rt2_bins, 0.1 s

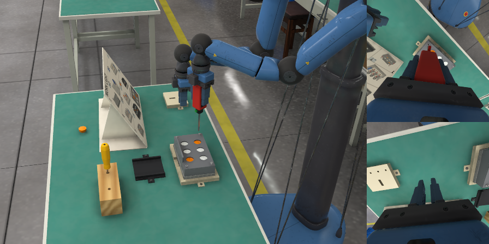R 403 -366 112, 0 0 -100, 33 94 0, 18. L 442 -181 233, -1 -1 -100, -19 98 -1, 46. Base. Camera 1250 1009 1089, -44 -71 -56, -85 52 1

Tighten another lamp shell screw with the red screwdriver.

0 128 128 128 128 128 128 207 128 129 128 128 128 128 156 128 128 128
